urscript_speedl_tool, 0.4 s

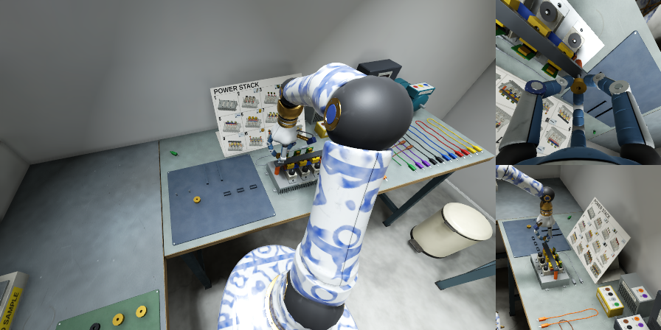R 117 543 516, -2 100 1, -87 -1 -50, 19, tips 0 -17 146, 16 9 146, -16 9 146. Base. Camera 690, 0 76 65, 100 0 0

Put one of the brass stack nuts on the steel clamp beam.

speedl(in_tool([0.002, 0.002, 0.016, 0.00, 0.00, 0.00]), a=5)
rq_move(246)
set_thumb([0.000, 0.000, 0.000])
set_index([0.000, 0.000, 0.000])
set_middle([0.000, 0.000, 0.000])
set_base([0.000, 0.000, 0.000])
